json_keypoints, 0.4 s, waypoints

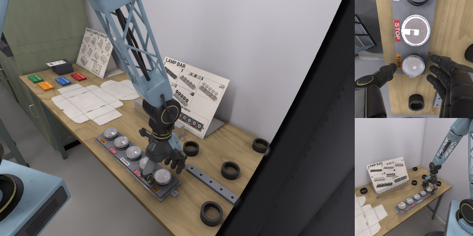R 385 -305 915, 2 -1 -100, 90 -43 2, 83, tips 0 -55 176, 30 48 178, 0 51 178, -30 48 178. Camera -55 -470 1487, 79 22 -58, 30 -95 4
{"arm": {"points": [382.0, -304.4, 1035.2, 338.4, -283.2, 914.0, 431.1, -327.4, 916.4], "thumb": [0.0, -54.8, 175.6], "index": [30.3, 48.3, 178.1], "middle": [0.0, 51.2, 178.0], "ring": [-30.3, 47.8, 178.0]}}

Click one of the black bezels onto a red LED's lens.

{"arm": {"points": [390.0, -306.7, 1062.1, 341.1, -282.9, 940.8, 444.4, -332.2, 943.5], "thumb": [0.0, -60.0, 175.6], "index": [30.3, 56.5, 178.0], "middle": [0.0, 57.8, 178.0], "ring": [-30.3, 57.0, 178.0]}}
